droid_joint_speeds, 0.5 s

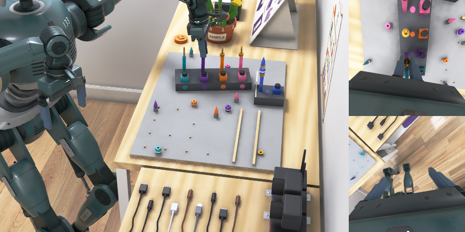R joints 128 50 -101 114 -60 97 -116, 368 -195 1089, 0 0 -100, 0 -100 0, 110. L joints 95 104 -92 116 -95 87 35, 318 507 924, 13 6 -99, 41 -91 0, 15. Torso joints 343. Base. Camera 1330 -985 1967, -49 64 -59, 80 60 -1

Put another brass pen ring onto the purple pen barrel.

[0.00, 0.00, 0.00, 0.00, 0.00, 0.00, 0.00, 0.00, 0.00, -0.01, 0.00, -0.01, 0.00, 0.02, 0.00, 0.73, 0.000, 0.000, 0.000, 0.000]
